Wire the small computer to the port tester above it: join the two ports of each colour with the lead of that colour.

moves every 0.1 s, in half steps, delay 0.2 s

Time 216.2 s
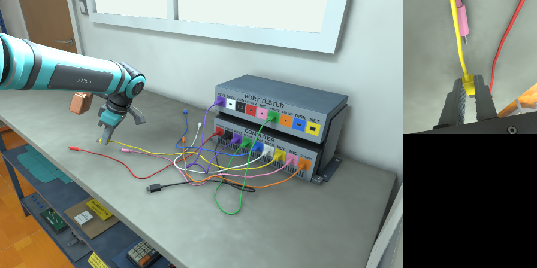C527 R419604444458590505488500401014

hold
hold
hold
R514474484500506500500
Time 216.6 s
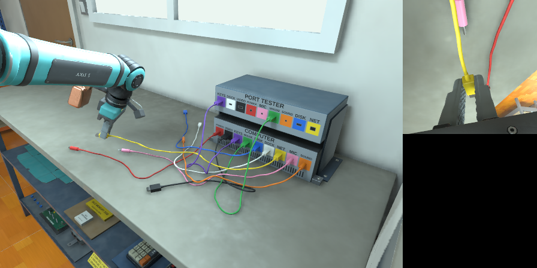C527 R419600444458590505488500401014

R531450466500516500500
R560430439500532500500
R581424417500544498500
R599426402500552498500
R608430395498556498500
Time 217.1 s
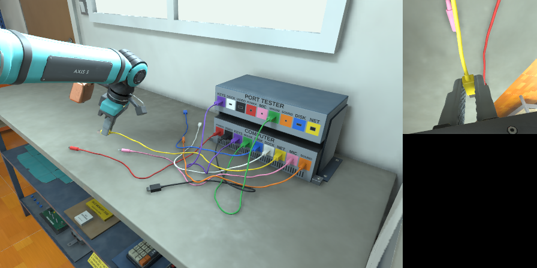C527 R425593439458590510477500403014

R614436391498560500500
R618440392498562500500
R624444395500562500500
R628448397498564498500
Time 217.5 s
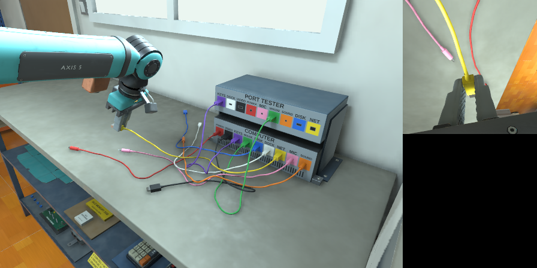C527 R443582422463590522448500415014

R633452400498564498500
R637454402498566498500
R645458407498566498500
R650462414498568498500
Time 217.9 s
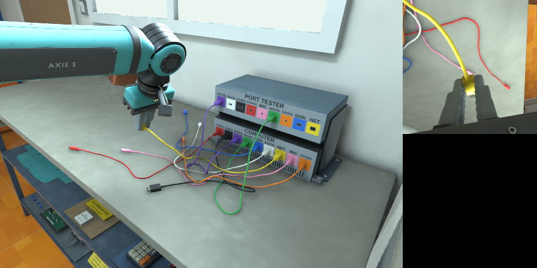C527 R464573406473590534421500439014

R659466425498568498500
R663470436498570498500
R670472449498570498500
R674476461500570498500
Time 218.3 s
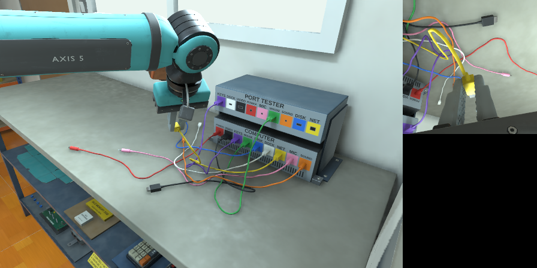C527 R489567393488590541404499473014

R678482476500570498500
R679486486500568498500
R680494498500568498500
R678500508500568498500
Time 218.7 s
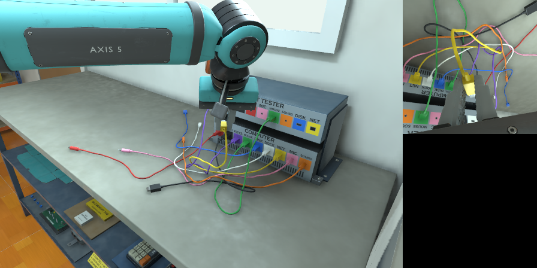C527 R518563387504590543401499512014

R668516523500566498500
R655528537500562498500
R627540548500548498500
R598544551498534498500
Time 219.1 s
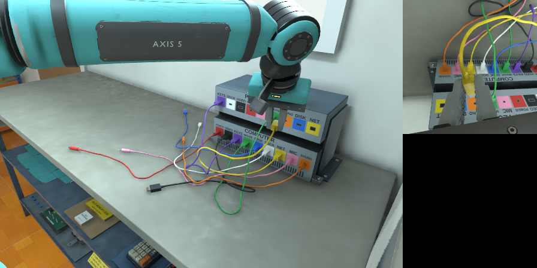C527 R546564389519590538412499548014

R567542547499520496500
R544532538
R523520523500504498500
R509508511
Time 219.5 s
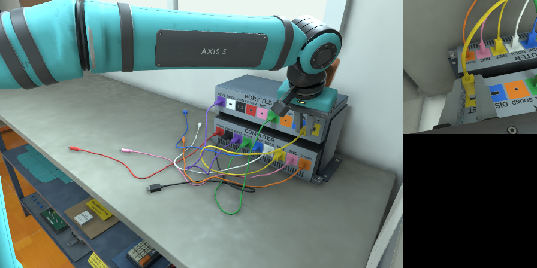C527 R563571396527591533423500564014

hold
hold
hold
hold
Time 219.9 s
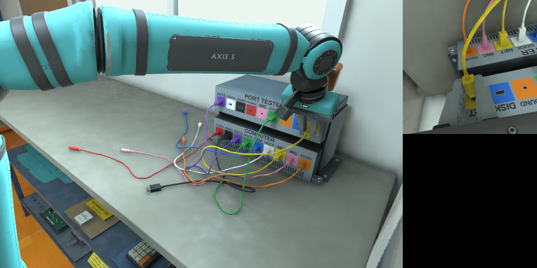C527 R565573399528590533424500565014

hold
hold
R496496501
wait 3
R498498502
R500498504
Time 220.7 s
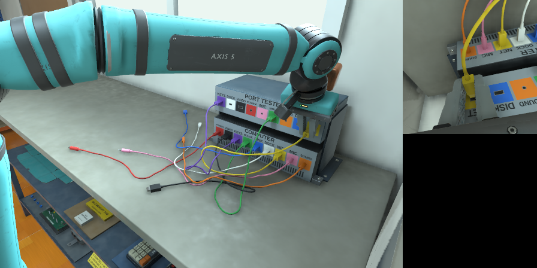C527 R565573399528590533424500565014

R501498506
R503496508
R507496511
R509496511
hold
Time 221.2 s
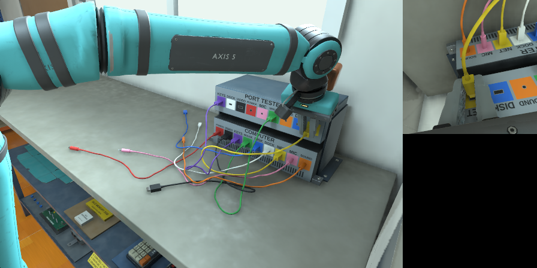C527 R565573400528590533424500565014

R501498506
R500498504
hold
hold
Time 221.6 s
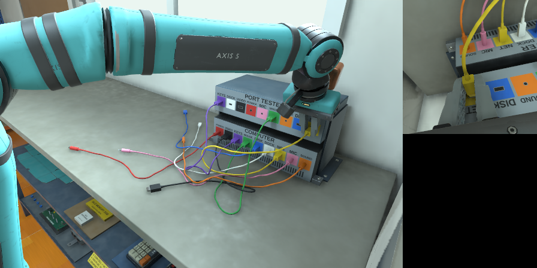C527 R566573401528591532424500565014

R503498508
R506498513
R510498517
R512498518
R510498517502500498500
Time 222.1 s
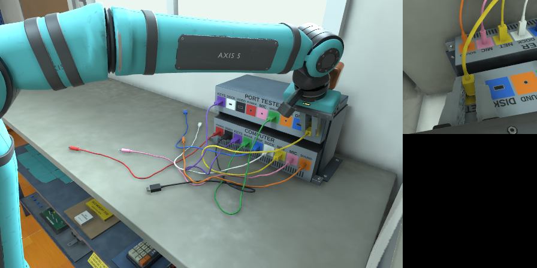C527 R567573402527591532424500565014

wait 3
R501498506
R498498502
R496498500
R494498499
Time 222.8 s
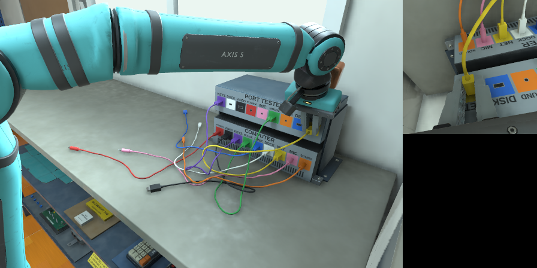C527 R568573402527591531424500565014

hold
hold
R494498499502500500510
hold
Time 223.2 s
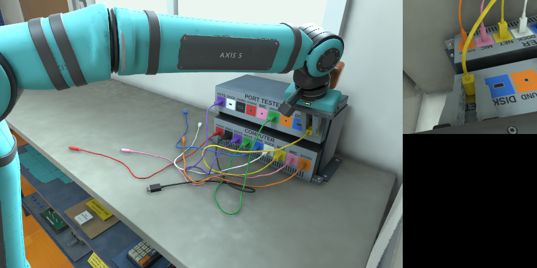C527 R568573403528590532424500565014

hold
R498496500
R496492500
R482472500500498500500
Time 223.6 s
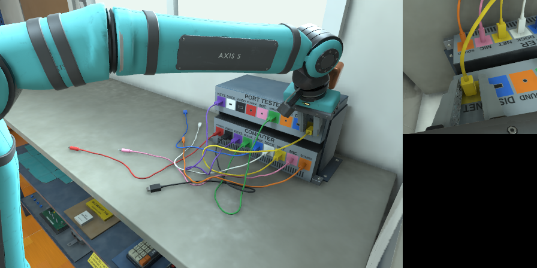C527 R567573403528590533424500565024

R461450503500496500500
R424438525500492498500
R391444551502490498500
R368464576502486496503
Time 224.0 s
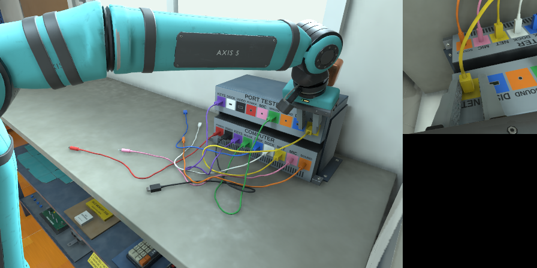C527 R564569402528590533424500564024

R360484587504484497500
R359498597504482499500
R358504601504482499500
R358506603504480499500
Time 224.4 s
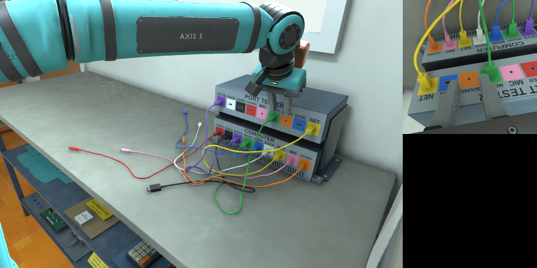C527 R541564416526589537418501557027

R358504605504476499500
R358500607504470500500
R361496610504464500500
R370500619504460500500
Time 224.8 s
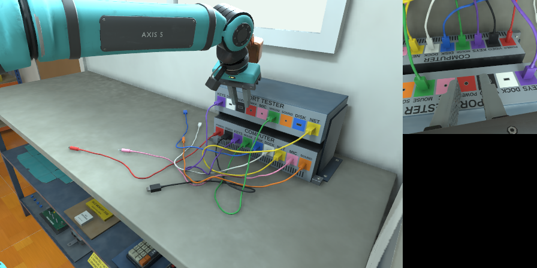C527 R520565431523588541413501548027

R381506626504458500500
R400518639504460500500
R419532647504464500500
R437548653504470500500
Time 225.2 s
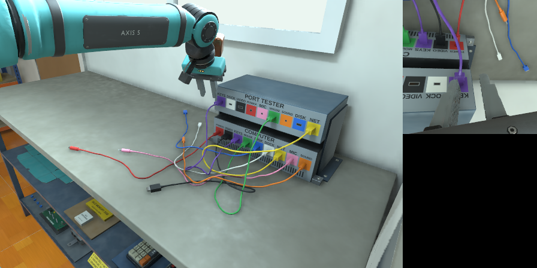C527 R498565454513588546403501526027

R450556657504472500500
R460562656504476500500
R468568657506478501500
R472572656506480501500
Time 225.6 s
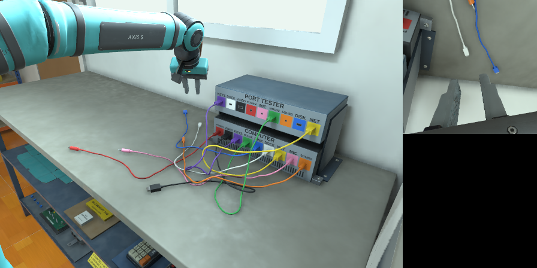C527 R489573476506587549401501511027

R475574652506480501500
R478578646506482501500
R481580637506484501500
R484576611504488500500
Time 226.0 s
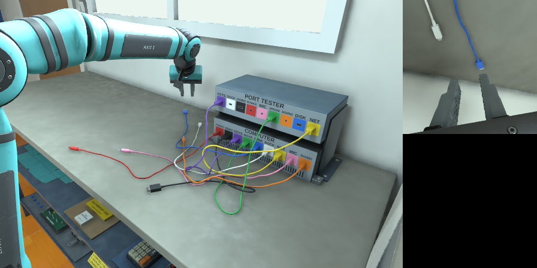C527 R484585501500586551400500499027

R490566581504490500500
R494542546
R498522520
hold
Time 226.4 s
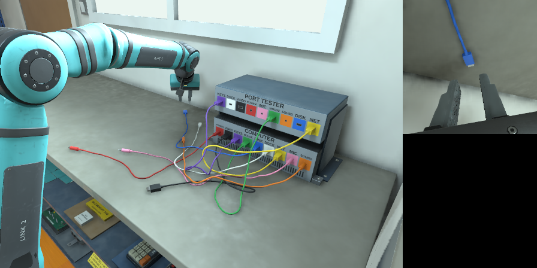C527 R481597519496585552400500492027

hold
hold
hold
hold
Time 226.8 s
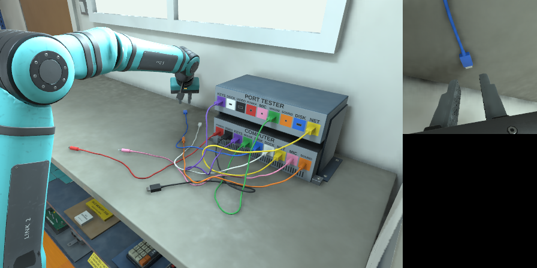C527 R481599520496585553400500492027

hold
R502496496
R504496497
hold
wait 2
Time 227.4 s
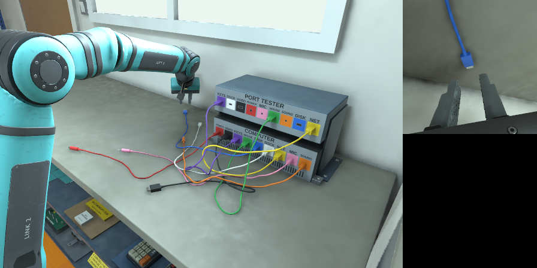C527 R482599520496585553400500492027

R497514508512498501500
R498532516522496503500
R500550516524496501500
R500556512520496500500
R499550506
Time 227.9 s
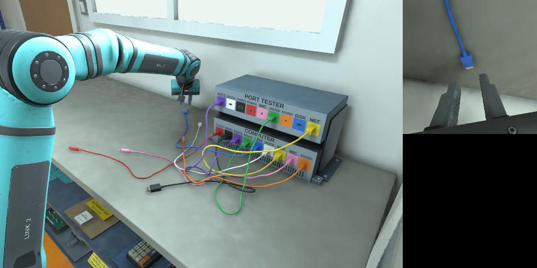C527 R481602522494581559400500490027

R500538502
R498522498
hold
hold
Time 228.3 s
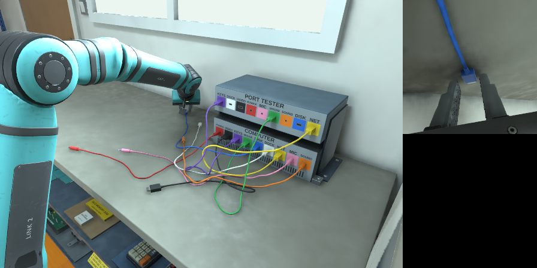C527 R481611523493577564401500489027

hold
R500496498500500500473
hold
hold
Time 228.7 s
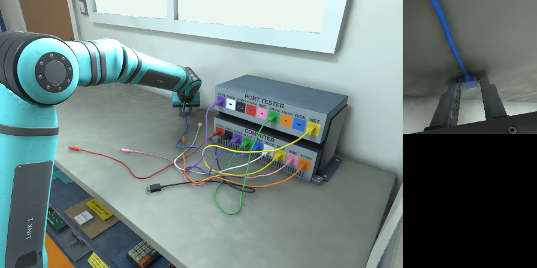C527 R481611523493577564401500489027

hold
R500492498
R500482498
R500468498
R500454498
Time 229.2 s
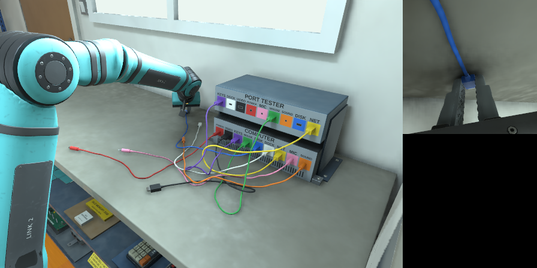C527 R481611523493577564401500489016

R500446498
R498446498
R500454498
hold
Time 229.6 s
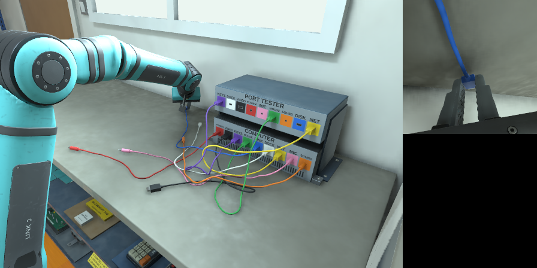C527 R481604523493577564401500489016

R500486498
hold
hold
R495470479500502500500
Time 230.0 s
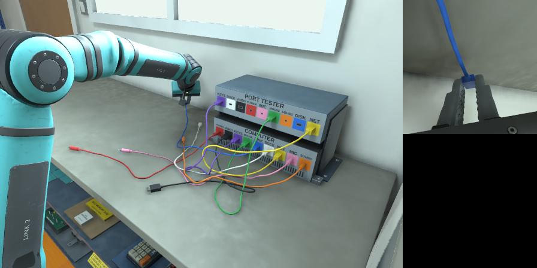C527 R481600523493577564401500489016

R491442459500504500500
R483412423502506500500
R477400394502508500500
R472400372500510500500
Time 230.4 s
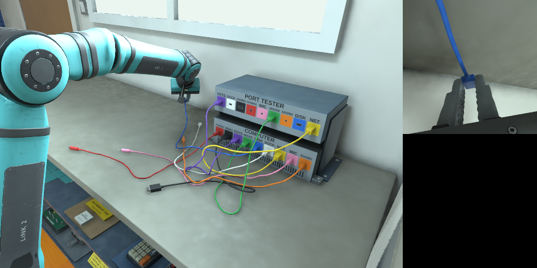C527 R480591516494576564400500491016

R471404361500512500500
R472412353500514500500
R475420348500516500500
R478430340498516500500
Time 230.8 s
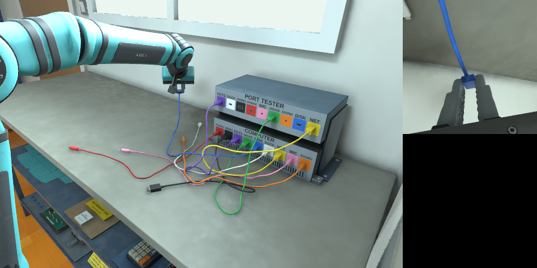C527 R476577496498576565400500497016

R482438337498518500500
R485450333498518500500
R489456331500520500500
R495464330500520500500
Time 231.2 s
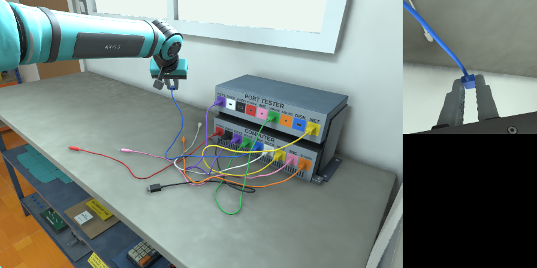C527 R473567470505576565400500507016

R503470327500522500500
R517476329498522500500
R533478331498524500500
R557480338498526500500
